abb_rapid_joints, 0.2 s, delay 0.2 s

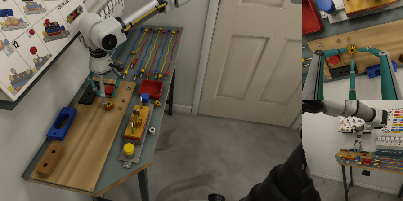R joints 74 42 -93 88 78 -73 1, 631 -244 62, 3 4 -100, 68 73 5, 47, tips 0 -30 199, 26 15 199, -26 15 199. Torso joints 504. Base. Camera 314 303 663, 17 -67 -72, -98 -21 -3
MoveAbsJ [74.2,42.5,-93.4,88.3,78.1,-72.8,0.6], vmax, fine, tool0;
g_MoveTo 46.6;
Set_thumb [0.0,-29.8,199.3];
Set_index [25.6,14.7,199.4];
Set_middle [-25.8,14.9,199.3];
Set_torso [503.9];
Set_base [0.0,0.0,0.0];

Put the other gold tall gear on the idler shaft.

MoveAbsJ [73.3,42.0,-93.8,87.0,77.5,-71.3,-0.4], vmax, fine, tool0;
Set_thumb [0.0,-30.1,199.1];
Set_index [25.6,14.9,199.0];
Set_middle [-25.9,14.8,199.3];
Set_base [0.1,0.0,0.0];
